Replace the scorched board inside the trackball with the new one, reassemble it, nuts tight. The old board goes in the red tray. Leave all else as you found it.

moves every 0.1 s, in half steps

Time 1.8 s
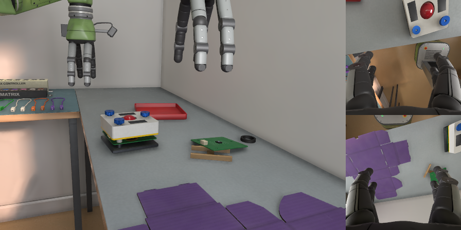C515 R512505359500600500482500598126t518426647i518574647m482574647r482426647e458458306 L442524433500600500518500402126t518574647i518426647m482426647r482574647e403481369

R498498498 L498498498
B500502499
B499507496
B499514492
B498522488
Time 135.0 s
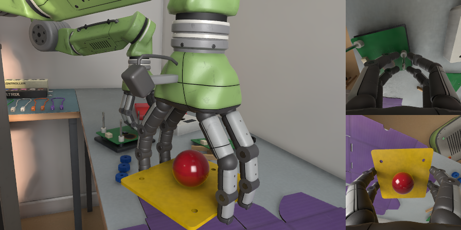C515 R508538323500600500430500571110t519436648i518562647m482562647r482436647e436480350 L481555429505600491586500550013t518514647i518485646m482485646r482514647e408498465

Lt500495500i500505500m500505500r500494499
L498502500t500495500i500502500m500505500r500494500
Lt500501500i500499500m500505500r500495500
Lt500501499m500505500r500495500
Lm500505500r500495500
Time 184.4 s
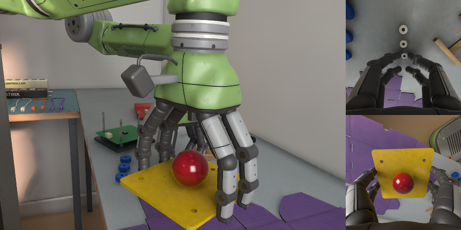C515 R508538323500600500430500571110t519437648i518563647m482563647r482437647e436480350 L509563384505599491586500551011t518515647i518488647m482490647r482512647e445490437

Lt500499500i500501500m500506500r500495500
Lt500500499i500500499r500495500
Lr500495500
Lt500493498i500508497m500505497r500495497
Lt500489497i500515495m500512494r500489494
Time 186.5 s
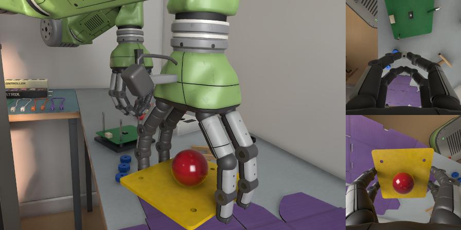C515 R508538323500600500430500571110t519437648i518563647m482563647r482437647e436479350 L478538403506599491584500554008t518513647i518490647m482496646r482507646e419494457

L452504530
L474502517
hold
L498500500
hold
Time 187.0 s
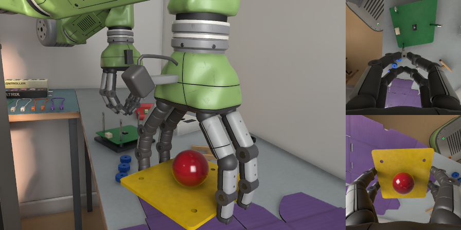C515 R508538323500600500430500571110t519437648i518563647m482563647r482437647e436479350 L474538406506599491584500554008t518513647i518490647m482496646r482507646e414494462

hold
hold
L496508502
L496518502
L498518500
L498514500
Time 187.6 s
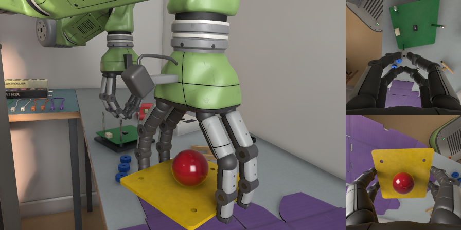C515 R508538323500600500430500571110t519437648i518563647m482563647r482437647e436480350 L473541406506599492584500554008t518513647i518490647m482496646r482507646e413495462

L498512500
L496510502
L496506502
hold
hold
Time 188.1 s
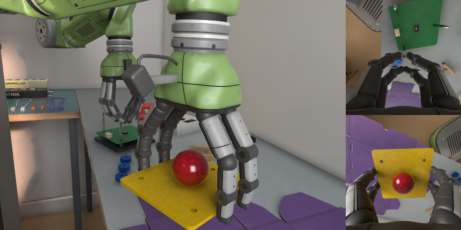C515 R508538323500600500430500571110t519437648i518563647m482563647r482437647e436480350 L473544406506599492584500554008t518513647i518490647m482496646r482507646e413495462

hold
L500502500
L500504500
L498504500
L498506500
L498506500
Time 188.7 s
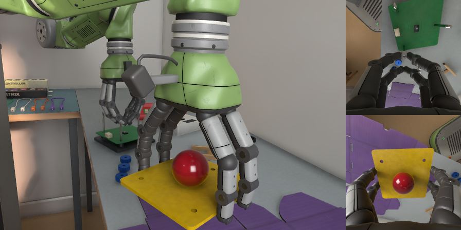C515 R508538323500600500430500571110t519437648i518563647m482563647r482437647e436480350 L473545406506599492584500554008t518513647i518490647m482496646r482507646e413495462

L498506502
hold
hold
L498498500
hold
L498502500
